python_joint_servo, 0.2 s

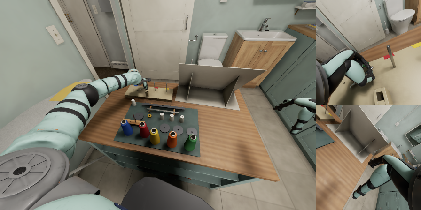R joints 102 95 -92 123 -121 60 -146, 488 -292 233, 0 0 -100, 99 15 0, 81, tips 13 -10 103, 18 89 104, 3 90 105. L joints 70 53 -70 54 77 -45 70, 699 359 47, 11 -24 -96, -90 -44 0, 0, tips 15 -31 90, 16 -45 92, 5 -38 54. Torso joints 235. Base. Camera 143 30 558, 61 27 -74, 36 -93 -5
right.servo_j([1.772, 1.661, -1.597, 2.148, -2.105, 1.053, -2.555])
right.gripper.move(0.081)
right.move_thumb(0.013, -0.010, 0.103)
right.move_index(0.018, 0.089, 0.104)
right.move_middle(0.003, 0.090, 0.105)
left.servo_j([1.213, 0.934, -1.224, 0.948, 1.348, -0.786, 1.224])
left.gripper.move(0.000)
left.move_thumb(0.015, -0.031, 0.090)
left.move_index(0.016, -0.045, 0.092)
left.move_middle(0.005, -0.038, 0.054)
torso.move(0.235)
base.move(0.000, 0.000, 0.000)

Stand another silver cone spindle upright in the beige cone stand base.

left.servo_j([1.169, 0.982, -1.168, 0.984, 1.422, -0.699, 1.156])
left.move_thumb(0.016, -0.034, 0.089)
left.move_index(0.017, -0.042, 0.090)
